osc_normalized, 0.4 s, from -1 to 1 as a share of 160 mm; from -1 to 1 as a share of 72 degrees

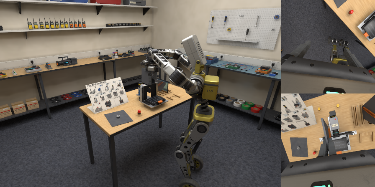R 571 -131 383, 31 -16 -94, -46 -89 0, 5. L 350 300 437, 0 0 -100, 0 -100 0, 110. Base. Camera -51 1502 874, 36 -85 -39, -92 -38 -1

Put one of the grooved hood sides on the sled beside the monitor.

[-0.199, 0.487, -0.068, 0.000, 0.000, 0.000, 1.00, 0.000, 0.000, 0.000, 0.000, 0.000, 0.000, -1.00, 0.000, 0.000, 0.000]
